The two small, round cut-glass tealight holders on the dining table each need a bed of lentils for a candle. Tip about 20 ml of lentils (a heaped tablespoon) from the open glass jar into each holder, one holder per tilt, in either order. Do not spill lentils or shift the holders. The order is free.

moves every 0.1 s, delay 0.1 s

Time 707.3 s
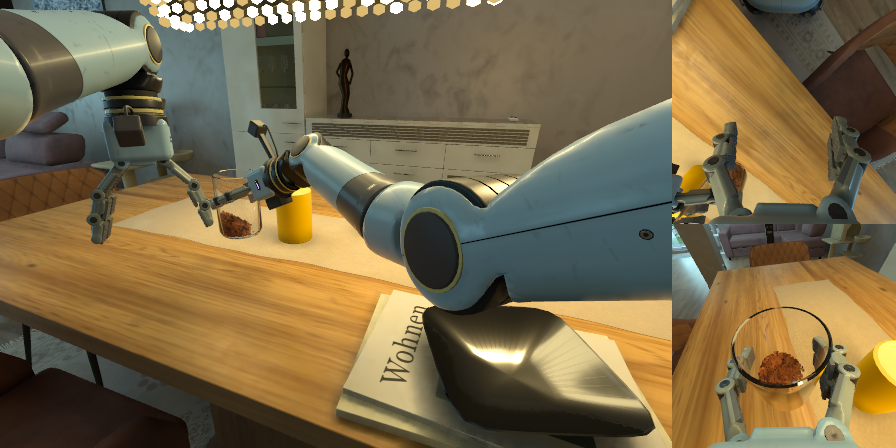C522 R451549406425542551556501583078e527527305 L440543352504599490408500462104e444496279

R486521484
R489522486500498501500
R492520489
R496519493499499500500
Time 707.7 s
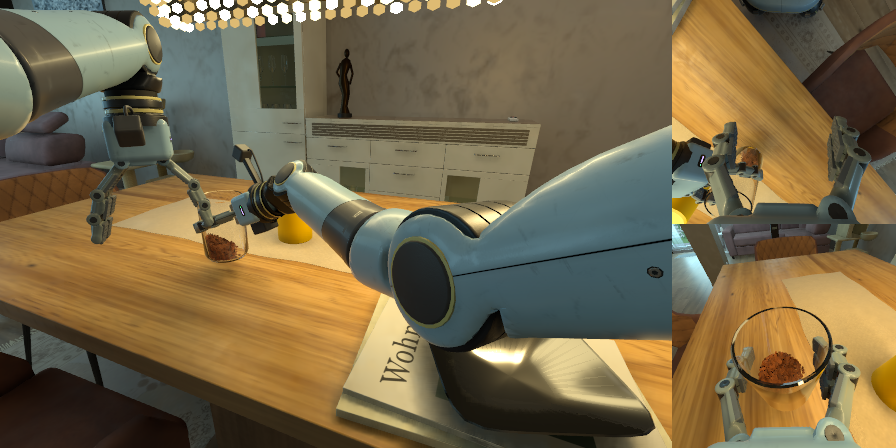C522 R445558400423542549554501584078e524531301 L440543352504599490408500462104e444496279

R497517496
R499514498
R500511500
R500508500
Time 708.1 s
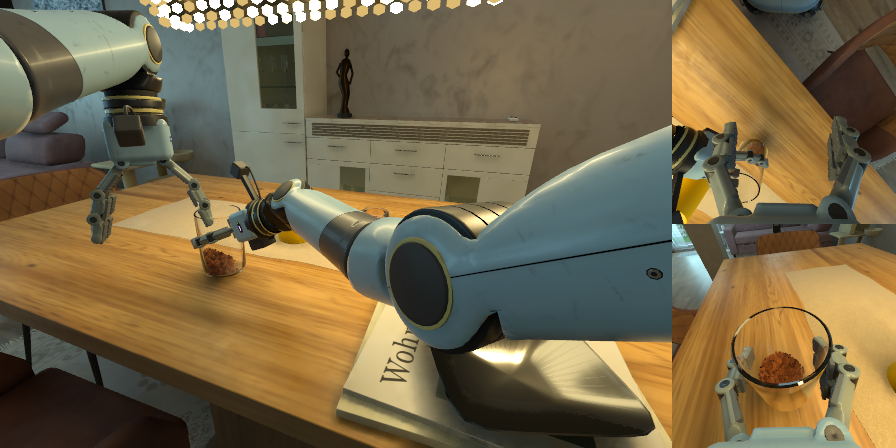C522 R444565399423542548554502584078e524531300 L440543352504599490408500462104e444496279

R500505500
hold
hold
hold
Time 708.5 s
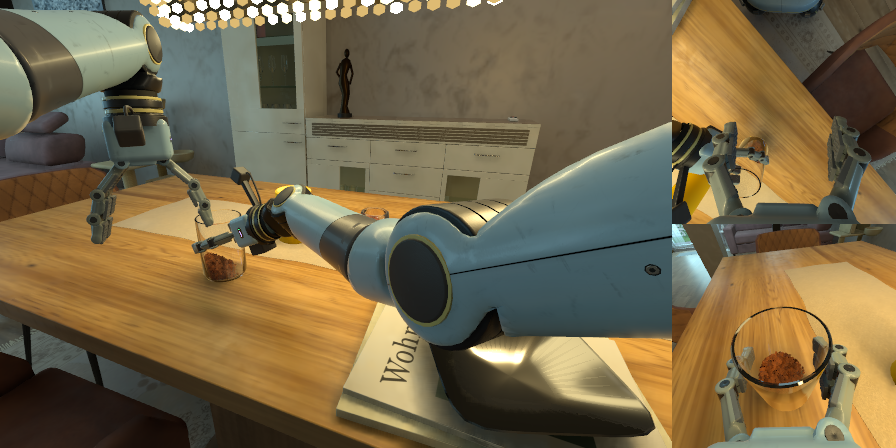C522 R445567399423542548554502584078e524530301 L440543352504599490408500462104e444496279

hold
hold
R500501501
hold
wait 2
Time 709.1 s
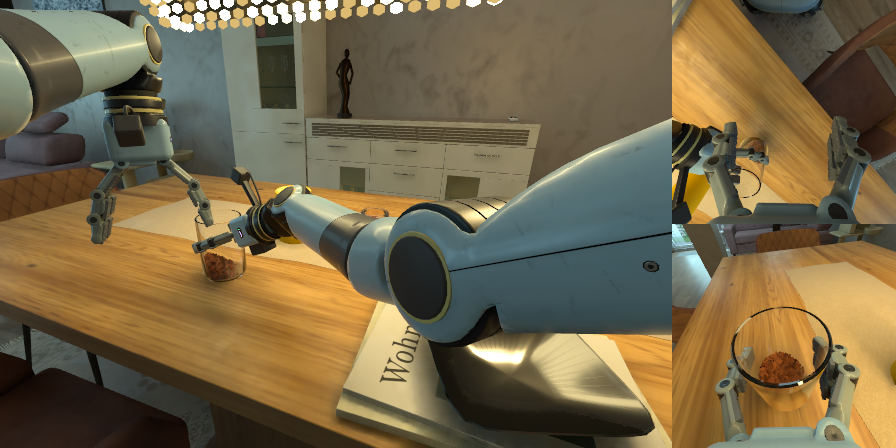C522 R444567399423542548554502584078e524530301 L440543352504599490408500462104e444496279

R500501501500500500520
hold
hold
hold
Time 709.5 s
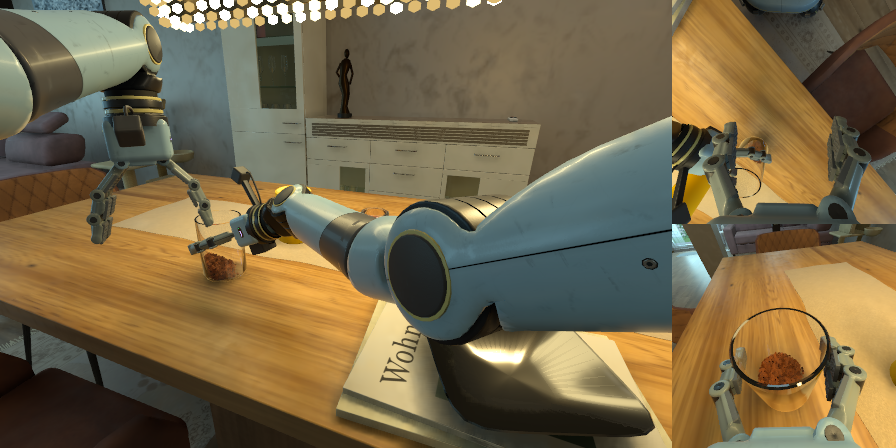C522 R444567399423542548554502584099e524530301 L440543352504599490408500462104e444496279

R499502500
hold
hold
R500501500
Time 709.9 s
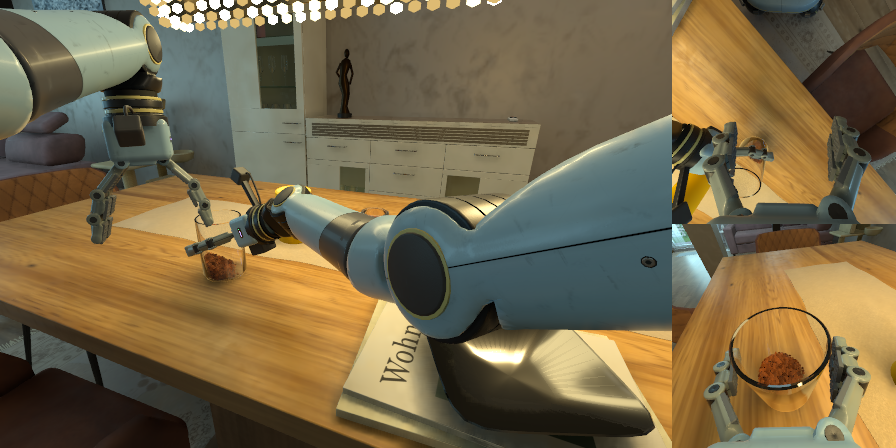C522 R444567399423542548554502584104e524529301 L440543352504599490408500462104e444496279

R502500499
R505498497
R511494494
R517489491
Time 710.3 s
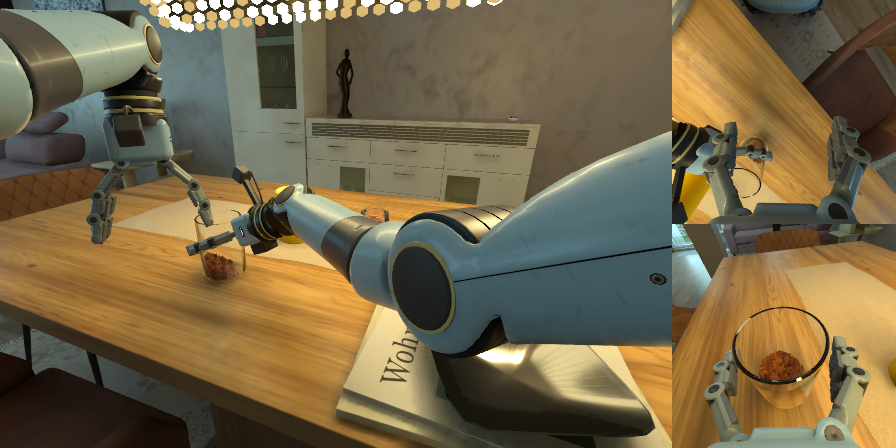C522 R446566398423542548554502584104e524531300 L440543352504599490408500462104e444496279

R523483487
R528476484
R530471485500501501500
R531468489
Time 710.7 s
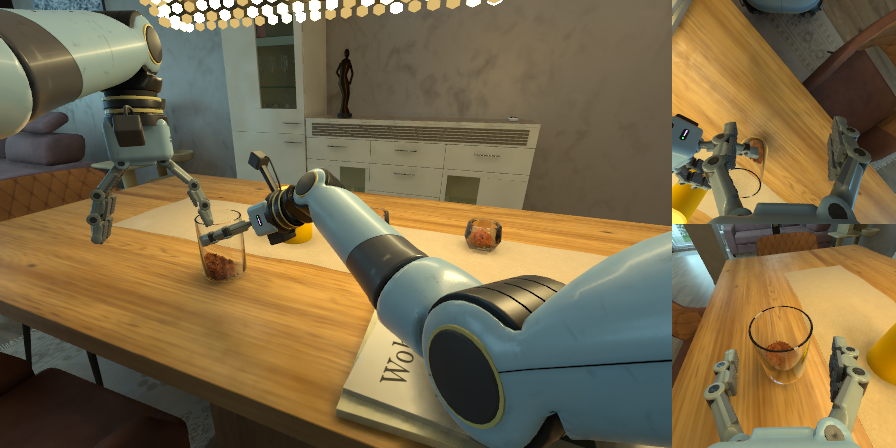C522 R455558392424543548554502584104e530542293 L440543352504599490408500462104e444496279

R529470495
R526474500500499500500
R522479504
R518483505
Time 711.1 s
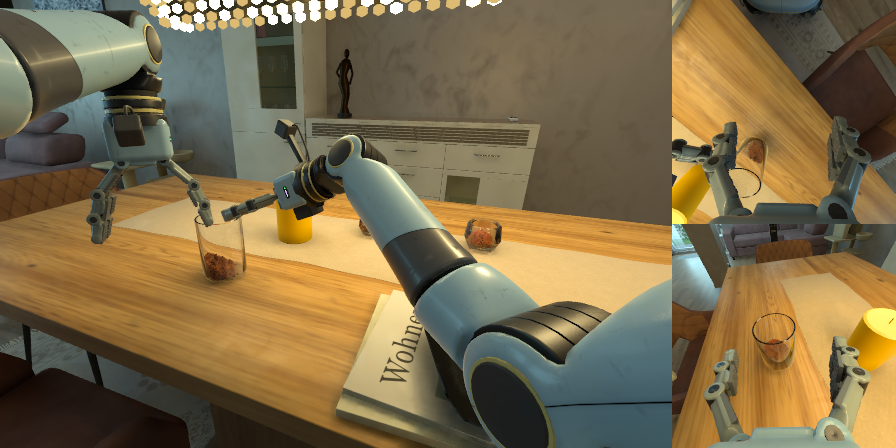C522 R467546390424542549555502584104e537547291 L440543352504599490408500462104e444496279

R514488505
R509492504
R505496502
hold
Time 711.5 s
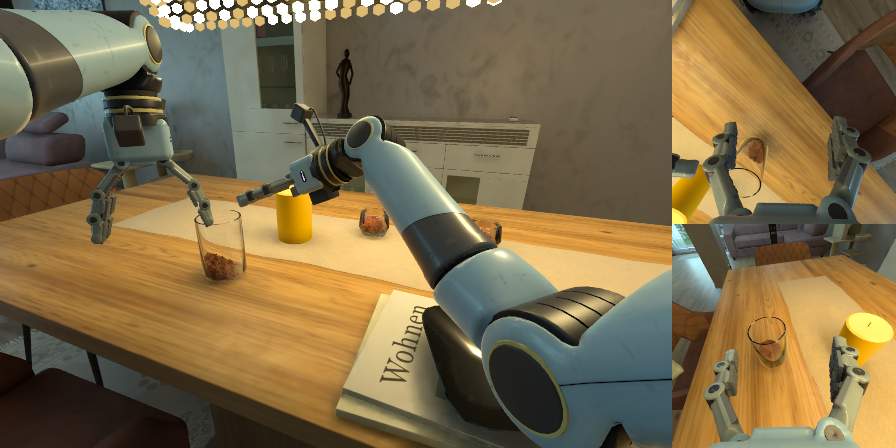C522 R472541392423542548554502584104e542546294 L440543352504599490408500462104e444496279

hold
hold
hold
hold
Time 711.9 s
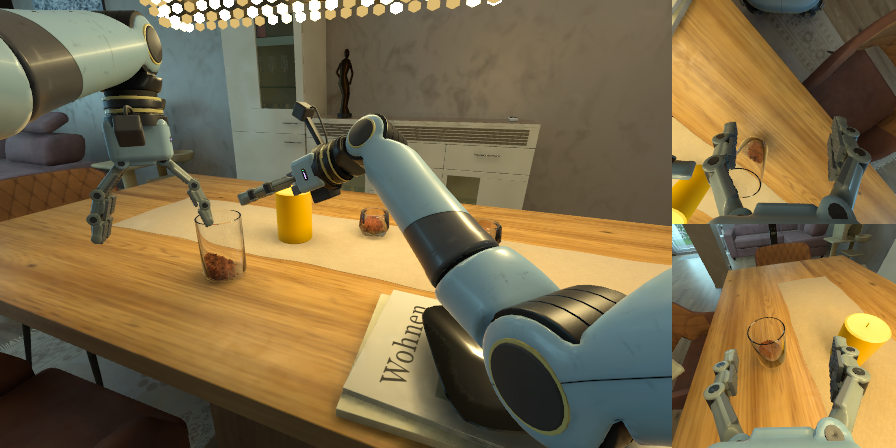C522 R472540392423542548554502584104e542545294 L440543352504599490408500462104e444496279

hold
hold
hold
hold
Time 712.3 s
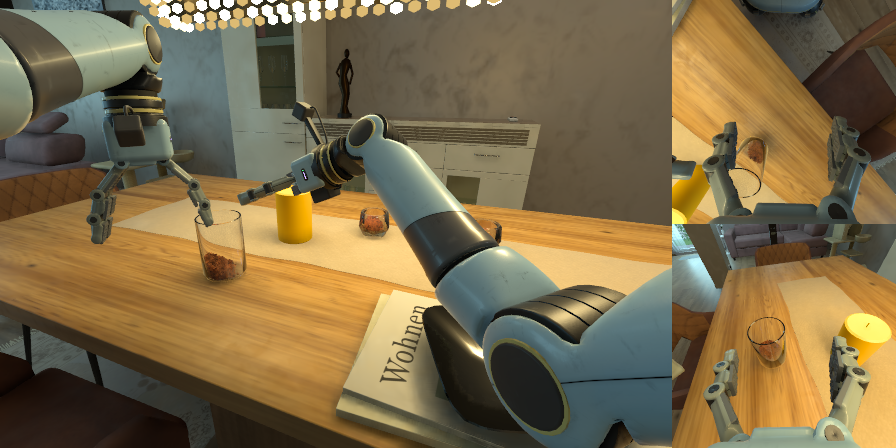C522 R472540392423542548554502584104e542545294 L440543352504599490408500462104e444496279

hold
hold
hold
hold
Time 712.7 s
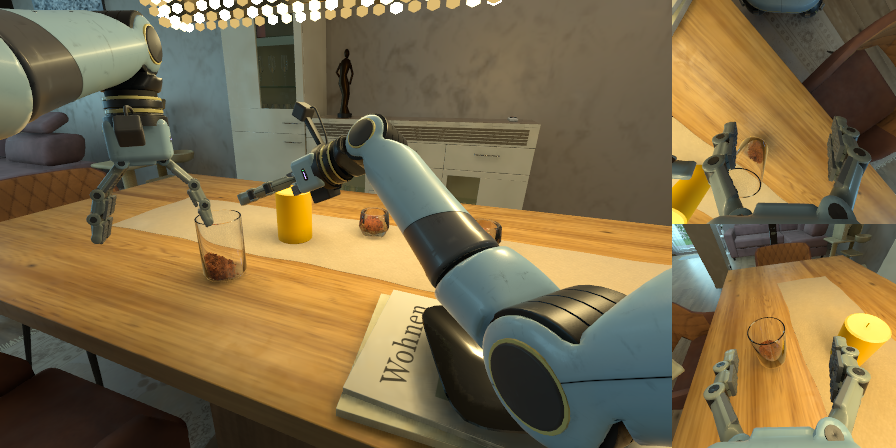C522 R472540392423542548554502584104e542545294 L440543352504599490408500462104e444496279

done
